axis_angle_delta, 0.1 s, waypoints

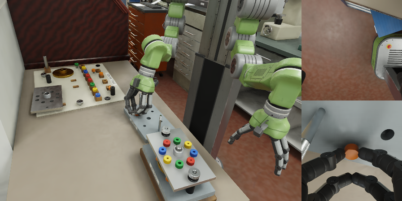R 516 60 46, 36 6 -93, -19 98 -1, 14, tips 18 -15 146, 18 16 146, -18 6 143, -18 -6 143. L 358 467 72, 0 0 -100, 0 -100 0, 126, tips 18 74 147, 18 -74 147, -18 -74 147, -18 74 147. Base. Camera 914 590 520, -57 -63 -53, -77 64 7

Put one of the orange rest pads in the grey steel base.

right position: 0.0 0.0 0.0; rotation: 0.30 0.95 -0.10 0.5; gripper: 1.3; thumb: 0.0 0.0 0.0; index: 0.0 0.1 0.0; middle: 0.0 0.1 0.0; ring: 0.0 -0.1 0.0
left position: 0.0 -0.1 0.0; rotation: 0.71 -0.71 -0.05 0.1
base: 0.0 0.0 0.0
